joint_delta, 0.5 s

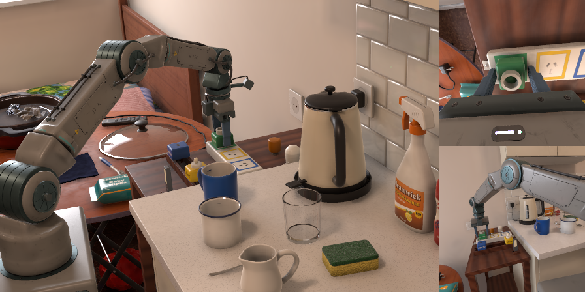R joints -43 57 -6 55 5 68 31, 578 442 36, 1 1 -100, 12 -99 -1, 59. Torso joints 506. Camera 166 -1399 814, 20 90 -39, 97 -24 -7

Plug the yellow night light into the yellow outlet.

R500481500494498526501501
